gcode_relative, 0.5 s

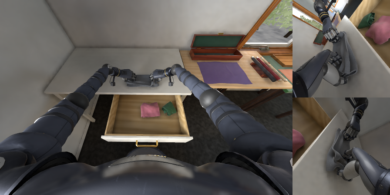R 690 -76 819, 30 11 -95, 13 98 16, 24, tips 16 32 122, 21 72 125, 4 72 124, -12 70 122, -28 72 109. L 693 134 820, 31 -11 -94, -12 98 -15, 50, tips 13 -12 124, 21 -80 125, 4 -76 125, -13 -75 121, -28 -77 109. Base. Head 0 57. Camera 119 0 1437, 55 0 -84, 0 -100 0

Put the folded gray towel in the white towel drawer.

T1 G91 G1 X0.2 Y5.1 Z-0.6 A0.0 B0.0 C0.0 S3.3
T1 M100 (thumb) 0.9 5.2 -1.0
T1 M100 (index) 0.1 -4.7 -0.7
T1 M100 (middle) 0.0 -5.0 -0.1
T1 M100 (ring) 0.0 -4.6 0.0
T1 M100 (little) -0.2 -4.6 0.0
T2 G91 G1 X0.4 Y-4.5 Z0.1 A0.0 B0.0 C0.0 S34.5
T2 M100 (thumb) 0.4 -5.9 -0.2
T2 M100 (index) -0.2 5.0 0.1
T2 M100 (middle) 0.0 7.0 0.2
T2 M100 (ring) 0.0 6.4 0.0
T2 M100 (little) -0.1 8.0 0.0
